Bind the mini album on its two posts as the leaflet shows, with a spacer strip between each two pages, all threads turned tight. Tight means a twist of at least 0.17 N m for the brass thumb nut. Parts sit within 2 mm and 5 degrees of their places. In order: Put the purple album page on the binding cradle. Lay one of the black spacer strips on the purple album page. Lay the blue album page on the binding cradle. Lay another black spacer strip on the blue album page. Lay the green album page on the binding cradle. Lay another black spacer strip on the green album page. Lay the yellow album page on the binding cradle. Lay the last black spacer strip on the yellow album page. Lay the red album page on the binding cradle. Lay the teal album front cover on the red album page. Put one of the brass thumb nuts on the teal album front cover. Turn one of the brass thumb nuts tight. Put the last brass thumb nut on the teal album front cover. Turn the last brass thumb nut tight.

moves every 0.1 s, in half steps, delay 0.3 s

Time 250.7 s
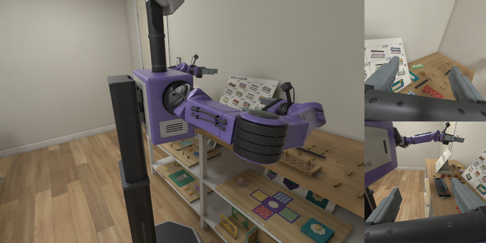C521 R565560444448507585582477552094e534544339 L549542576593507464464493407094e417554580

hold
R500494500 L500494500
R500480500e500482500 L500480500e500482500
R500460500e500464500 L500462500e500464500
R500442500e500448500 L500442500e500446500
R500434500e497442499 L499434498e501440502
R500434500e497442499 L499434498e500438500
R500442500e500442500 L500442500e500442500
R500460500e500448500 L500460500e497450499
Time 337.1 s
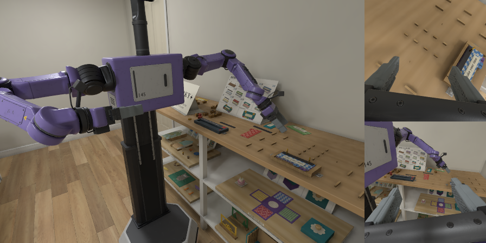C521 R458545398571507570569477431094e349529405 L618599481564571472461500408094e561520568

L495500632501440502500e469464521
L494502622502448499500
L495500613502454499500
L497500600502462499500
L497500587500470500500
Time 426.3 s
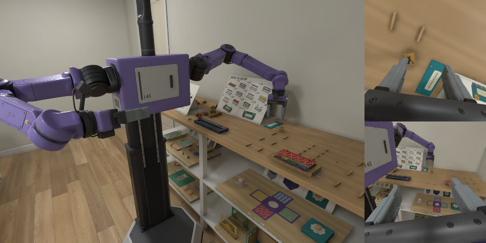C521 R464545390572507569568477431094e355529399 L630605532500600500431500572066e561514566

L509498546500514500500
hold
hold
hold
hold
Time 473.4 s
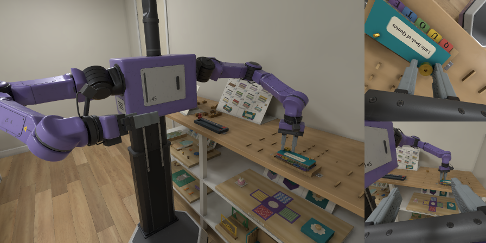C521 R471545380572507569568477431094e363529388 L611615450500600500405500530031e589537528

L500500500502340499500
L500500500499340498500
L500500500499340498500
L500500500499340498500
L500500500500340500500
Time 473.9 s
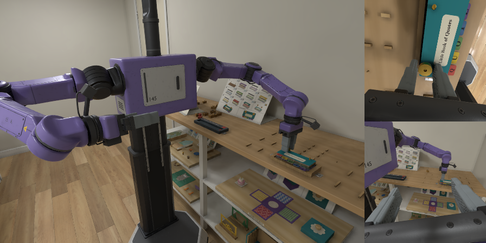C521 R471545380572507569568477431094e363529388 L611615450500600500426500433031e589538528

L500500500500340500500e498510501
L500500500500342500500
L500500500500342500500
L500500500500340500500
L500498500500340500500
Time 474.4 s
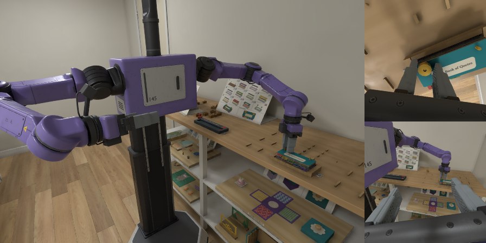C521 R471545380572507569568477431094e363529388 L611615450500600500520500402031e589539528

L500500500500340500500
L500500500500340500500
L500500500500340500500
L500500500500348500500
L500500500500386500500
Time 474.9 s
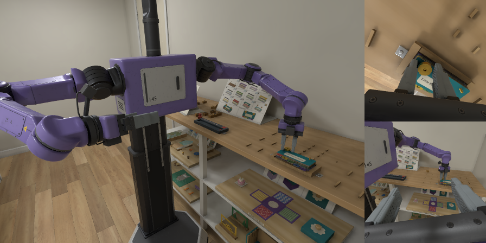C521 R471545380572507569568477431094e363529388 L611615450500600500594500467031e589539528

hold
hold
L500500500500490500490
hold
hold
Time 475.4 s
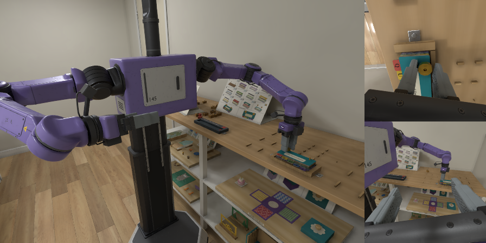C521 R471545380572507569568477431094e363529388 L611615450500600500594500535031e589539528

hold
L500500500500508500500
L500500500500546500496e498508501
L500500500501590502500
L498500501501628502500
L499500503500648500500
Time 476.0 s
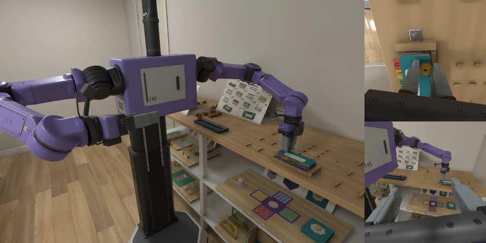C521 R471545380572507569568477431094e363529388 L611615450500600500594500535023e589539528

L501500502500656500500
L501500502500658500500
L500500500500660500500
L500500500500660500500
L500500500500660500500
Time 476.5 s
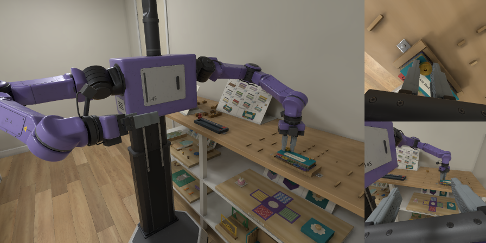C521 R471545379572507569568477431094e363529388 L611615450500600500589500455023e589539528

L500500500500660500500e500500500
L500500500500660500500
L500500500500660500500
L500500500500660500500
L499500498500660500500
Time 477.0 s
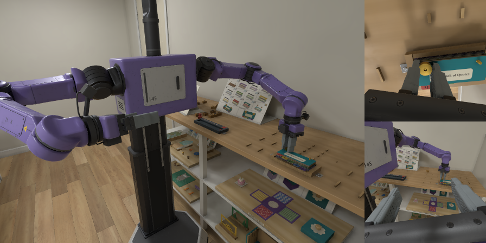C521 R471545380572507569568477431094e363529388 L611615450500600500506500400023e589538528

L499500498501660502500
L499500498501660502500
L500500500500660500500e499504498
L500500500498660501500
L500500500498660501500
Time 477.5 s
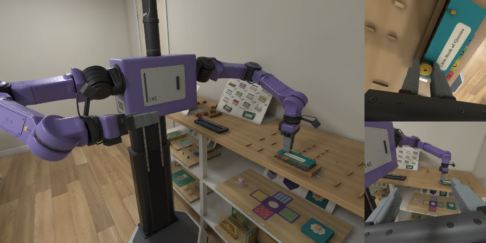C521 R471545380572507569568477431094e363529388 L611615450500600500417500444023e589538528

L500500500500660500500
L500500500500660500500
L500500500500660500500
L500500500501660502500
L498500501501660502500
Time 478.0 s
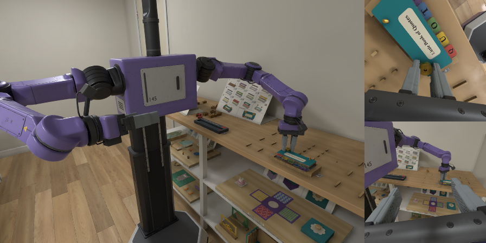C521 R472545380572507569568477431094e363529388 L611615450500600500410500543023e589538528

L498500501500660500500
L498500501500652500500
L498500501500614500500e499504498
hold
hold
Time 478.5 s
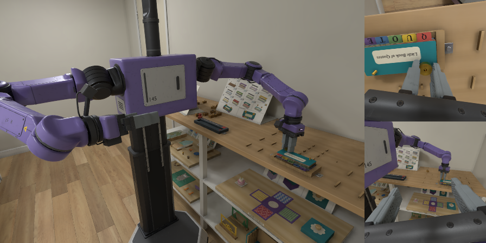C521 R472545380572507569568477431094e363529388 L611616450500600500491500600023e589537528

hold
L500500500500504500500
hold
hold
L500500500500500500510
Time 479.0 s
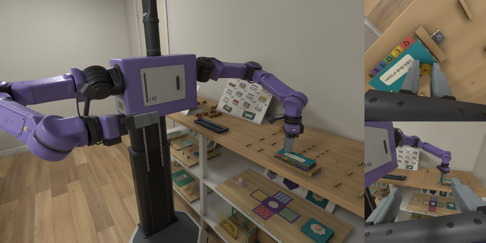C521 R472545380572507569568477431094e363529388 L611616450500600500530500595023e589537528

L500500500500500500508
hold
hold
L500498500500492500500
L500498500500456500500
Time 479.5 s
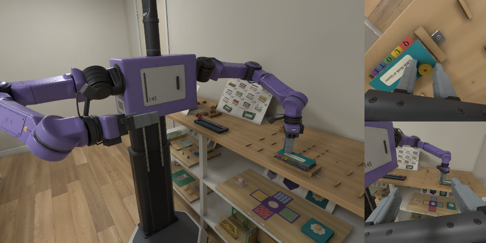C521 R471545380572507569568477431094e363529388 L611616450500600500531500595031e589537528

L500498500500412500500
L500500500500376500500
L500500500500356500500
L500500500500350500500
L500500500500346500500
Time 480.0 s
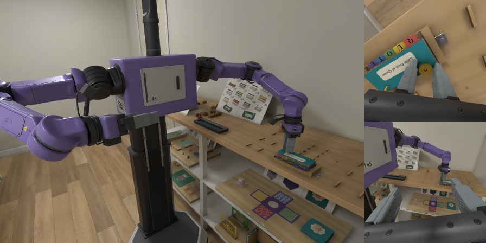C521 R471545380572507569568477431094e363529388 L611615450500600500498500600031e589537528

L500500500500346500500e498508501
L500500500500346500500
L500500500500346500500
L500500500500346500500
L500500500500346500500
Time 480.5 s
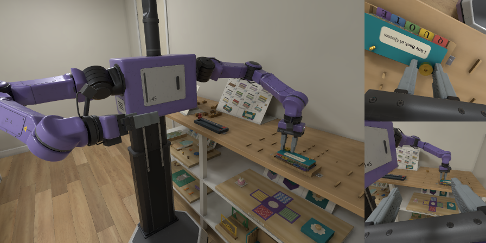C521 R471545380572507569568477431094e363529388 L611615450500600500415500553031e589538528

L500500500500344500500
L500500500502344499500
L500500500502344499500
L500500500502346499500
L498500501500346500500e498508501
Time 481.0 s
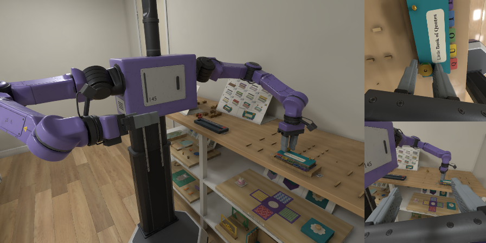C521 R471545380572507569568477431094e363529388 L611616450500600500410500457031e589538528

L498500501500346500500
L498500501500346500500
L500500500500346500500
L500500500502346499500
L500500500502346499500
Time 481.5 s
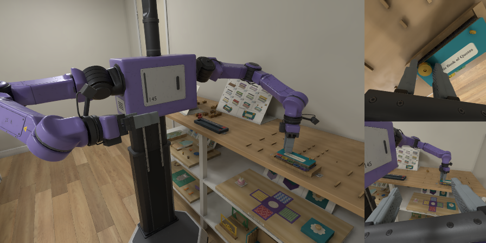C521 R471545380572507569568477431094e363529388 L611616450500600500488500401031e589539528

L500500500502346499500
L500500500500346500500
L500500500499346498500e498508501
L500500500500344500500
L500500500500352500500
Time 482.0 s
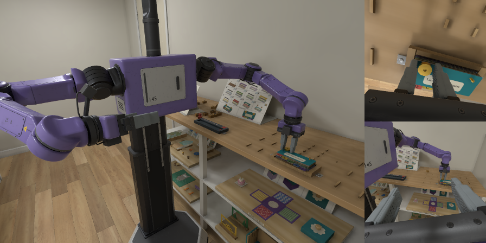C521 R471545380572507569568477431094e363529388 L611616450500600500577500436031e589539528

L500500500500390500500
L500500500500434500500
hold
L500498500500490500469
hold
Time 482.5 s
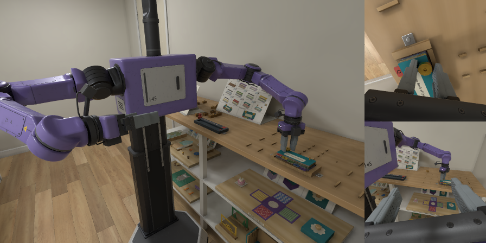C521 R471545380572507569568477431094e363529388 L611616450500600500599500515031e589540528

hold
hold
L500500500500508500500
L500500500500544500500
L500500500500588500500
L499500503500624500500
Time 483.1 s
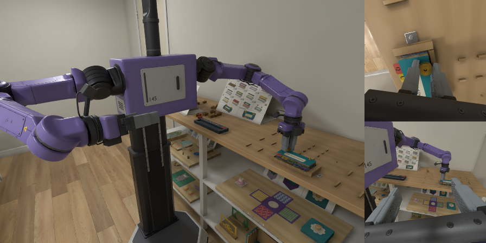C521 R472545380572507569568477431094e363529388 L611616450500600500598500519024e589540528

L501500502500644500500
L500500500500652500500
L500500500500654500500e500500500
L500500500500654500500
L500500500500654500500
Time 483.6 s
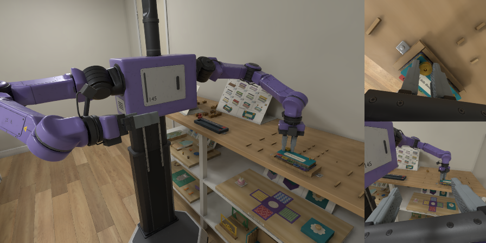C521 R471545380572507569568477431094e363529388 L611616450500600500587500450024e589539528

L500500500500656500500
L500500500500656500500
L500500500500656500500
L500500500500656500500
L500500500500654500500e499504498
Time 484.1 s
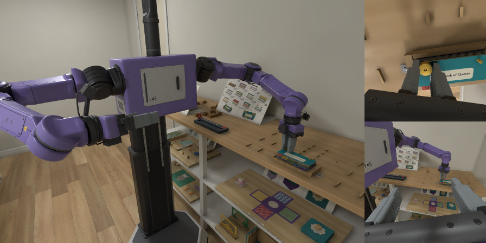C521 R471545380572507569568477431094e363529388 L611616450500600500504500400024e589538528

L499500498500648500500
L499500498500610500500
L499500498500566500500
L500500500500530500500
hold
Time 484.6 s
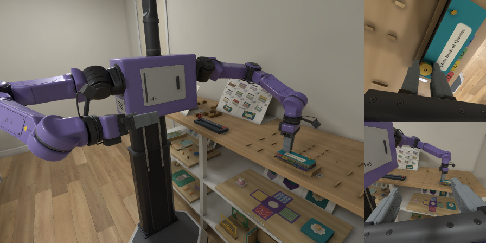C521 R471545380572507569568477431094e363529388 L611616450500600500420500439024e589538528

hold
hold
hold
L500500500500520500500
L500500500500540500500
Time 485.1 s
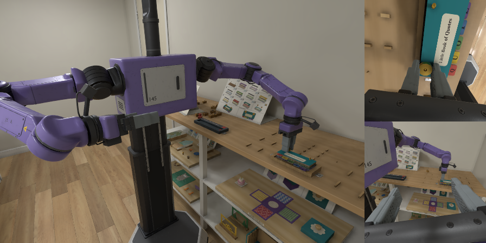C521 R471545380572507569568477431094e363529388 L611616450500600500413500450024e589538528

L500500500500558500500
L500500500500568500500
L500500500500570500500
L500500500500570500500
L500500500500570500500
L500500500500570500500
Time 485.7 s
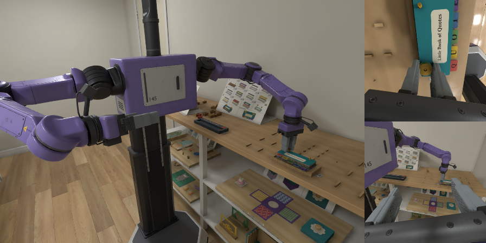C521 R471545380572507569568477431094e363529388 L611616450500600500403500477024e589538528

L500500500500572500500
L500500500500572500500
L500500500500570500500
L500500500500570500500
L500500500500570500500
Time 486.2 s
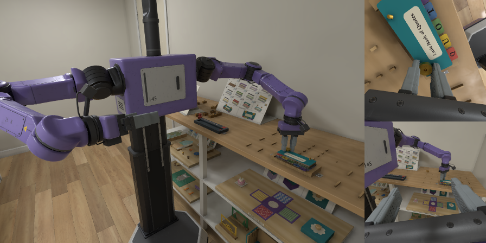C521 R471545380572507569568477431094e363529388 L611616450500600500403500523024e589537528

L500500500500572500500
L498500501500572500500
L498500501500572500500
L498500501500570500500e499506498
L500500500500570500500
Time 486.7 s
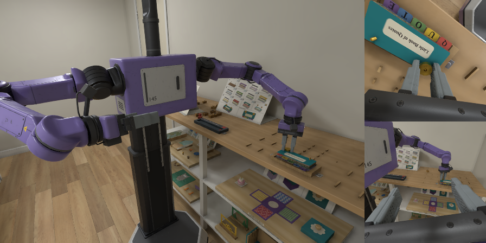C521 R471545380572507569568477431094e363529388 L611616450500600500423500564024e589537528

L499500498500570500500
L497500499500570500500
L497500499500558500500
L498500501500546500500
L500500500501534502500
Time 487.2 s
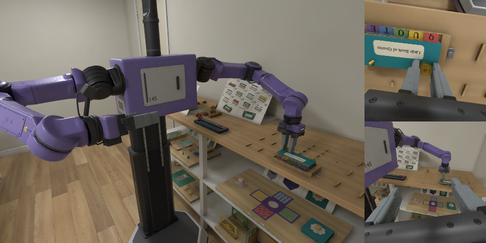C521 R472545380572507569568477431094e363529388 L611616450500600500459500591024e589537528

L500500500500528500500
L500500500500524500500
L500500500500526500500
L502500499500538500500
L502500499500550500500
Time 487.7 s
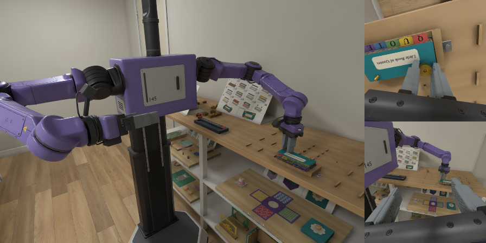C521 R471545380572507569568477431094e363529388 L611616450500600500485500599024e589537528

L500500500500562500500
L500500500500564500500
L500500500500550500500
hold
hold
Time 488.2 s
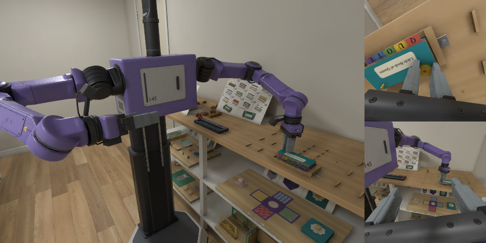C521 R471545380572507569568477431094e363529388 L611616450500600500513500599023e589537528

hold
hold
L500500500500500500500
hold
hold
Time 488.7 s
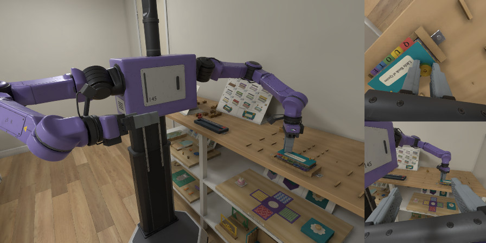C521 R471545380572507569568477431094e363529388 L611616450500600500530500596022e589537528

hold
hold
L500500500500500500510
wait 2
L500486500
L500462500
L500430500
L500402500
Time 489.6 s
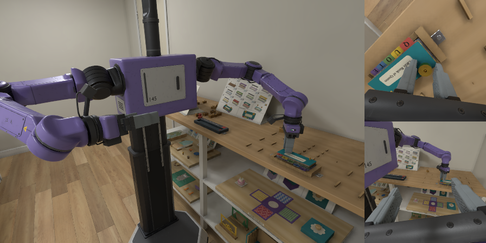C521 R471545380572507569568477431094e363529388 L611616450500600500530500596032e589537528

L501380504
L505364509500500500520
L511368520501490502500
L519388534502474506500
L526418542502456508500
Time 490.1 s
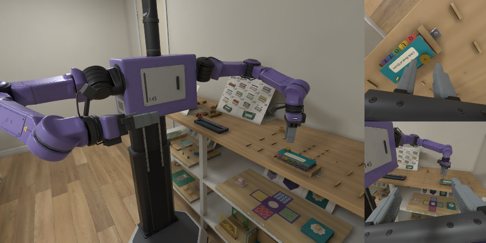C521 R471545380572507569568477431094e363529388 L611598451500600500530500596050e588533531

L529446545502440512500
L531468544502430512500
L531482543501424515500
L530490541498422513500
L529494537498422513500
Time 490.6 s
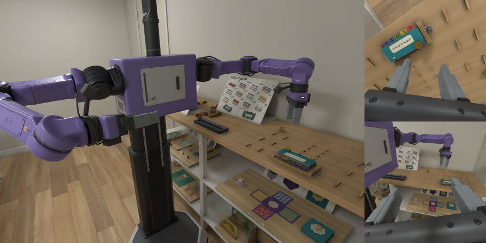C521 R471545380572507569568477431094e363529388 L616582457496600500503500600052e586529535

L529498537496422512500
L528498535496422512500
L528498535493422511500
L530498534491422511500
L530498534490422509500e475484531
